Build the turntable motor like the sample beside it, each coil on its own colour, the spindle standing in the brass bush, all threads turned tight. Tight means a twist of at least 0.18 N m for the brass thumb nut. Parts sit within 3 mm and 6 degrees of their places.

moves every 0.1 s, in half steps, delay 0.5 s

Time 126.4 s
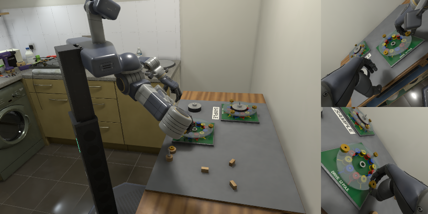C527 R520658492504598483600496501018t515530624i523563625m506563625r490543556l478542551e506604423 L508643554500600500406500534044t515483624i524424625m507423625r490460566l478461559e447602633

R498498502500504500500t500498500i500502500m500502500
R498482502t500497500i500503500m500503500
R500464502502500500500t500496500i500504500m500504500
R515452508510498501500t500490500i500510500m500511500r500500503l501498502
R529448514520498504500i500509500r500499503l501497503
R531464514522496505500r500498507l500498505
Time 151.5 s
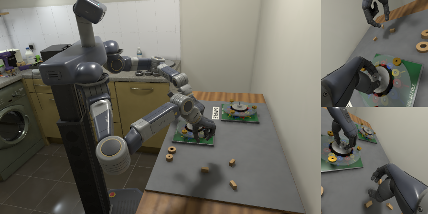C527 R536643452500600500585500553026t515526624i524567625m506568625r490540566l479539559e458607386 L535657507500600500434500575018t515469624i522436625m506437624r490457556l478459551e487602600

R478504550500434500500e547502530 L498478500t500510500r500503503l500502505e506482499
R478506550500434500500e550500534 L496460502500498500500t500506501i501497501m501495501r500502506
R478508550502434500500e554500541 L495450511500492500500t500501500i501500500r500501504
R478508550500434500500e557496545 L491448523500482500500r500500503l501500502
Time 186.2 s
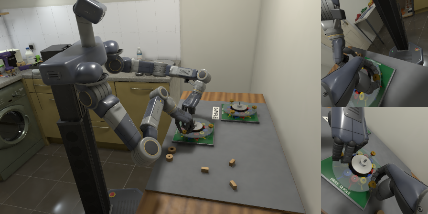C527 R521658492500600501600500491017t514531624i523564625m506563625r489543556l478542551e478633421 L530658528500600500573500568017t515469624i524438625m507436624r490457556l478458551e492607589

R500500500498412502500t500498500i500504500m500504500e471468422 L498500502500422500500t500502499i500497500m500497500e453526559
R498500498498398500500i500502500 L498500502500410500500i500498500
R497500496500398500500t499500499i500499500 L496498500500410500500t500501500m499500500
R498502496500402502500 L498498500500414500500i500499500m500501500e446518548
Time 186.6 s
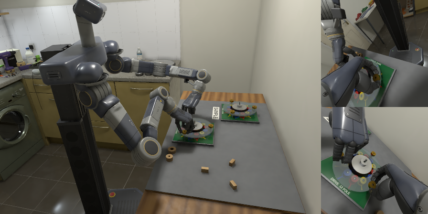C527 R521658492501600501600499496020t514529625i523564625m506563625r489543556l478542551e477633420 L530658527500600500570500572019t515471624i524438625m506436624r490457556l478458551e492607590

R500500496500404500500t500499500i501500500m500501500r500498503l500499502 L498498500500416500500
R500498498500406500500t501498500i500502500r500499503l501498505 L498500500500418500500t500501500i500498500m500499500r500502504l500502504
R500498500502408500500m500501500r500498507l500499504 L498500500500420500500r500501504l500501503e464524516
R500500500502406500500r500500504 L498500500500418500500t500501501m500498501r500502507l501502506e470536500
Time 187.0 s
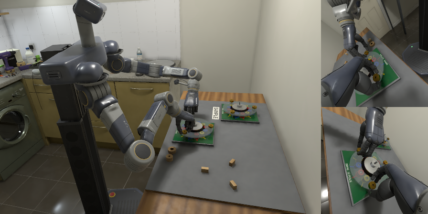C527 R521658492500600499584500555025t514526625i523567625m506567625r489543556l478542551e473627408 L530658528500600500522500598024t515473623i524435625m506433624r490457556l478458551e483612600

R500500500500402500500r500500502l500500502 L498498500500412500500l500501503
R498498500500398500500r500500502 L498498500500410500500r500500503l500500503
R498498502500396500500l500500502 L498500502500408500500i499499500r500500502l500500502
R498498502500408500500r500500502e558470569 L500500502502418500500r500500502
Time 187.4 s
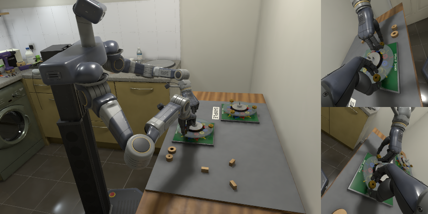C527 R521658491500600499518501598027t514525624i523567625m506568625r490541560l478540555e476615402 L530658527500600500453499588026t515474624i524433625m506433624r490459559l478459553e470617610

R498498500500448500500r500500502l500500502 L500498500502452500500
Rl501500501 Lr500500502l501500501
Lr500500501
Rr500499501l501499501
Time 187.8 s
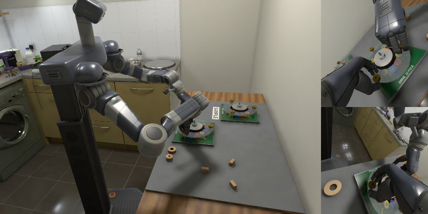C527 R521658491500600500445500584028t515525624i523568625m506568625r490541563l478540557e489611414 L529658527500600499408500540027t515474625i524432625m506432625r490459564l478460557e468625605

L498500502500500500500l500501501
R498500500500500500500t500501500m500498500 Lt500497500m500502500
R498500500500502500500t500504500i500497500m500495500 L498500500500502500500t500494500i500503501m500505500
R498500500500504500500 L498500500500504500500m500505500
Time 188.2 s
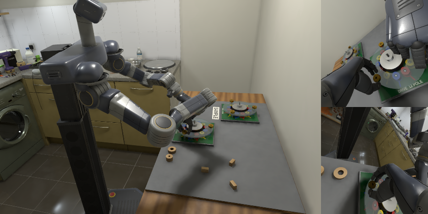C527 R521658491500600500427500569028t515525624i523568625m506568625r490541565l478540559e493609419 L530658527500600500402500519027t515474625i523432625m506432625r490460566l479460559e470627601

R498498500500506500500t500504500i500497500m500496500 L498500500500506500500t500499500i500504500m500504500
R498498500500508500500t500503500i500496500m500500499 L498498500500508498500t500495498i500501499m500501499
R498500500500510500500t501504499i500499500m500497499 L500500500500510498500t501489497i500503499m500504498r500500498l500499498
R498500500500516500500t501509498i500497499m500494498r500500497l500500497 L500500500500516500500t501484495i499505498m500506497r500500497l501500497
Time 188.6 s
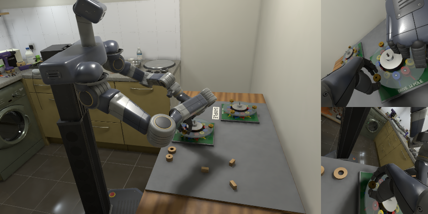C527 R521658491500600500428500569025t515526624i523567625m506566625r490540566l479539560e493609419 L530658527500600500402500520024t515472625i523432625m506434625r490460566l479461560e470627601

R498500500500544500500l501500497 L498498500500540500500t502478493i499508498m499509497l501499497
R498500500500578500500t501510497i499496499r500500497e454518444 L498498498500570500500t502477492i499509497m499509496r500500497l501499497
R498500498500596498500t502512496i499495498m500496498r500500497l501501497 L498500498500586500500r500500497
R496500498500602498500t503514496m500495498 L498500498500590500500i499510497l500500498
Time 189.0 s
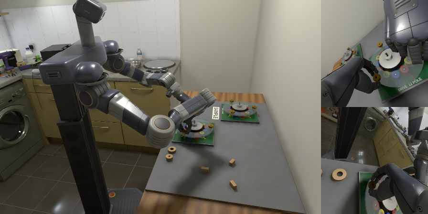C527 R521658492500600500432500573020t515529624i523565625m506564625r490540566l479539560e492609418 L529658527500600500403500526020t515471624i523435625m506436625r490460566l478461559e469627603

R496498500500600500500t503516495i499493498m500494497r500500497 L498498498500588500500m500508497r500500497l500500498
R496498502502596500500t504517494i499492498m500492497r500501497l500500498e454534478 L498498498498586500500t501479493l500500498
R496500502502594500500t504519494i499491498l500500498 L498498498498584500500
R496498502500594500500r500501497l500500498e478540512 L496498498498582500500i499509497r500499497l500499498
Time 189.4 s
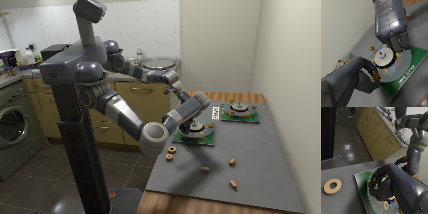C527 R521658492500600499477501597017t514531624i523564625m506562625r490540562l479539556e483613407 L530658528500600501425499566017t515469624i524436625m506438624r490460562l479460555e468621609

R496498502498594500500l500501498 L496498498498584500500t500481494i499508498m500507498
R498500504500598500500r500501498 L496498498500588500500t500482494m500506498
R498500504500602498500t505518494 L494498497500592500500t500483495i499507498r499499499l500499499e566468437
R498498502498604498500e542532584 L494500499500592500500t500484495
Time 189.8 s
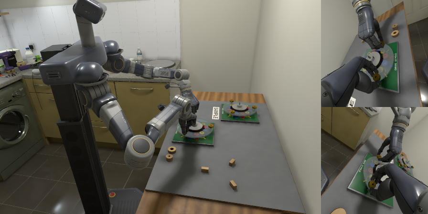C527 R521658491500600500549500587016t514531623i524564625m506562625r490541559l479540553e472620401 L530658528500600501480499598017t516469624i524436625m506438624r490460559l479460553e474615608

R498498502498588500500t506516495i499494498m499494498r500501499l500501499e549512576 L494498499500578502500t500485496i499506498m500505498r500499499
R500498502498548500500 L494498499502544502500t499486496m500504498r500499499
R500498502t506515495m500495498 L494498499502514500500t498487496i499506498
Ri499495498 Lt498488496
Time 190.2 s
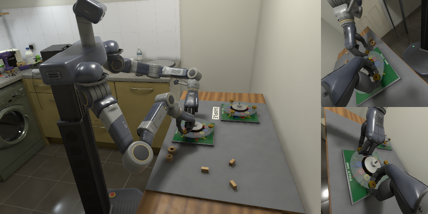C527 R521658491500600501595500531016t513531624i524563625m506561625r490542557l478541551e473630411 L530658527500600500544500590017t515469624i524436625m506438625r490459557l478459551e486611597

Li499505499m500503499r500499500
R500498502498498500500t503509498i499496499m500497499 Lt498492498i499503499m500502499
R500498502498494500500t500502500i500499500m500499500 L494500501502494500500t500498500i500501500m500501500r500501500
R500498502500474500500t500499500i500501500m500501500 L494500501502476500500t500501500i500499500m500499500r500501500
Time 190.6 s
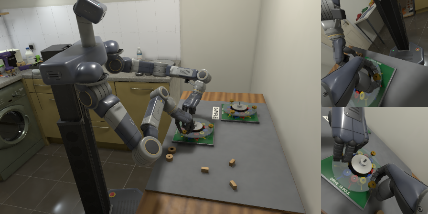C527 R521658491500600500600500491017t514530624i524563625m506561625r490542556l478542551e478632420 L530658527500600500573500568017t516469624i524435625m506438625r490458556l478458551e492607589

R500500502500436500500t500498500i500503500m500503500e477478441 L494500501500444500500t500502500i500497500m500497500
R498500502498406500500t500498500i500504500m500504500 L496500502500418500500t501503500i500496500m500496500
R496500500498396500500i500502500 L496498502500408500500i500498500e442528562
R498500498500398502500t500499499 L498498500500410500500i500501500
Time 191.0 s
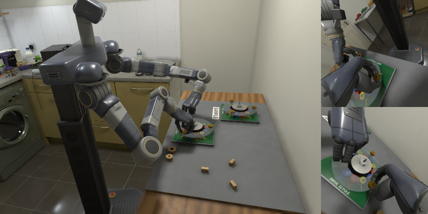C527 R521658491500600500600500493018t514529624i524564625m506561625r490542556l478542550e478632420 L530658527500600500572500570018t516470625i523435625m506438625r490457556l478458551e492607590

R498500498500404502500i500499500 L498500500500416500500t499502500i500501500m500499500r500501502l500501501
R500500498500410500500m500502500r500499502l500499501 L500500500500420500500m500499500r500503503e455510535
R500500498502410500500 L498498502500422500500t499501499i500499500m500498500r500501506l501502505
R500498500502408500500t500500501i500501501r500500503l500500503 L496498500500420500500l501501504e462528514
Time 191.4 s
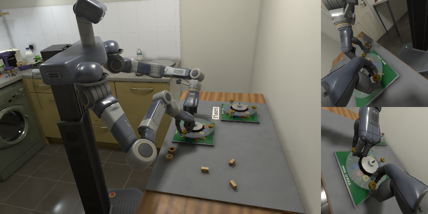C527 R521658492500600499586500552025t514526624i524567625m506565625r490542556l478542550e473625406 L530658527500600500525500597025t516474625i523432625m506434625r490458556l478458551e482613601

R500498500502406500500t501500501m500501500r500500504l501499503 L496500500500416500500r500500503e470544494
R498498500500402500500i500501500r500499503l501497504 L498498500500412500500r500500502l501502503
R498498502500398500500i500501500r500497504l501498504 L500500500500410500500r500500502
R498498502500396500500r500498504l500500503 L500500500500408500500r500500502l500501502
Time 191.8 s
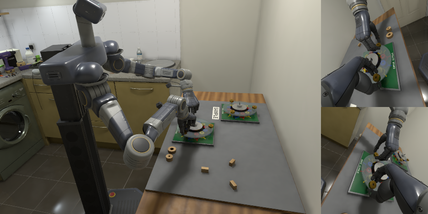C527 R521658491500600499532501595026t514526623i524566625m506567625r490542557l478541551e475615400 L530658528500600501464499593027t516475625i523433625m506433625r490460559l478460553e472615610

R498498500500414500500l500501503e552476567 L500498500500424498500r500500502l500500501
R498498500500456500500l500500502 L500498500502460498500m501500500r500500502
Rr500501502 L496500500502488500500l500499501
Rl500500501 L496500500
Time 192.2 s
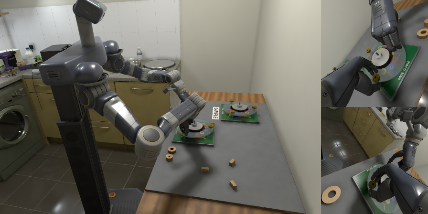C527 R521658491500600499469501595027t515526624i524567625m506568625r490541561l479539555e483612407 L529658527499600500419499559028t516475624i523432625m506432625r490460563l479461557e467622608

Ll500499501
Rt500505500i500495500m500495500 L500500502500502500500t499496500i500504500m500505500
R498500500500504500500 L500500502500504500500
R498500500500506500500t500505500i500495500 L498498500502506500500m500505500
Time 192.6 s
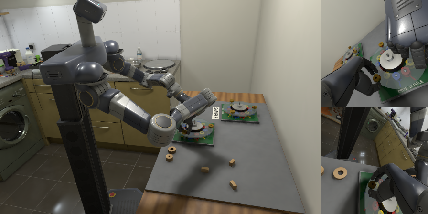C527 R521658492500600500427500569027t515526624i524568625m506568625r490540565l478539559e493608419 L530658527500600500402500519028t516475624i523432625m506432625r490460566l479462558e470628601

R498498500500508500500t501505499i500497499m500498499 L496498498502508500500t500497500i500503500
R498498500500510500500t501513496i499494498m500495498r500500497l501500498 L498498498500510500500t500498500i500501500
R498500500500514498500t502520493i498490496m499491496 L498500500500514500500t501490498i499505499m499505498r500500498l500500498
R496500500500532498500m499492497l501500497e481506474 L496500500500530500500t502481494i499508497m499509496r500500497
